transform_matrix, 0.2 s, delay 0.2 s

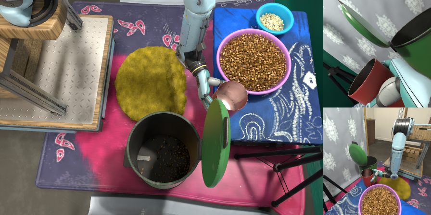R 870 -191 357, 91 -40 -12, -40 -91 1, 96, tips 16 -15 122, 22 111 122, 3 103 126, -13 104 122, -28 106 101. Camera 664 -537 1235, -3 33 -94, 100 6 -1
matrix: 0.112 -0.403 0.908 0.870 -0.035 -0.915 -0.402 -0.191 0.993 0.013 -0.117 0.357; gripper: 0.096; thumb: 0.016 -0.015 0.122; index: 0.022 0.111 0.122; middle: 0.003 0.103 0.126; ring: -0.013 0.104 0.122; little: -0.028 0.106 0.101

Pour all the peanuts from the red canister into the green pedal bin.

matrix: 0.100 -0.396 0.913 0.918 -0.042 -0.918 -0.394 -0.232 0.994 0.001 -0.109 0.333; gripper: 0.092; thumb: 0.018 0.021 0.128; index: 0.021 0.091 0.128; middle: 0.004 0.090 0.126; ring: -0.013 0.101 0.123; little: -0.028 0.105 0.101
